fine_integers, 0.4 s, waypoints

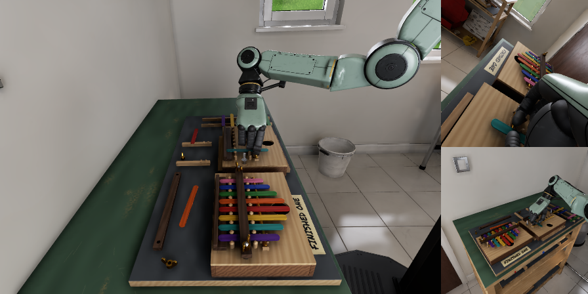R 528 25 67, 0 1 -100, -20 98 1, 3, tips 23 39 129, 25 70 130, 8 53 79, -13 50 70. Camera 431 629 434, 28 -82 -50, -95 -30 -3
52776,2511,6742,3088,-31246,-88,320,2309,3911,12948,2459,6972,13029,823,5311,7872,-1344,5032,6975

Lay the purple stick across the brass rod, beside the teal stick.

52835,2319,7342,3092,-31244,-90,806,2283,3723,12872,2381,7451,13028,824,5300,8714,-1342,4867,7844
